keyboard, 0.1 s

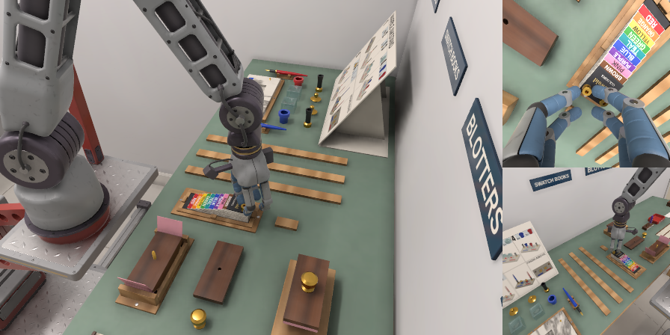R 2 593 578, 7 100 3, -38 0 92, 15, tips 18 -15 146, 18 16 147, -18 15 146, -18 -16 146. Base. Camera 1498, 0 65 76, 100 0 0

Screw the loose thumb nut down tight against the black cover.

> x5 thumb 0 3 0 index 0 -3 0 middle 0 -3 0 ring 0 4 0
